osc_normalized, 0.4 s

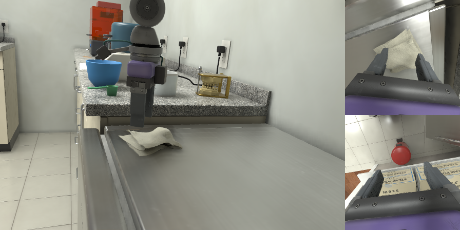R 451 53 1071, 0 0 -100, 0 100 0, 94. L 99 531 911, -3 2 -100, -88 47 3, 64. Camera 673 379 1082, -90 35 -26, 34 94 10

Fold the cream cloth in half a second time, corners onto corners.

[0.000, 0.000, 0.000, 0.000, 0.000, 0.000, -1.00, -0.146, -0.094, -0.056, 0.057, 0.084, -0.359, 0.17]
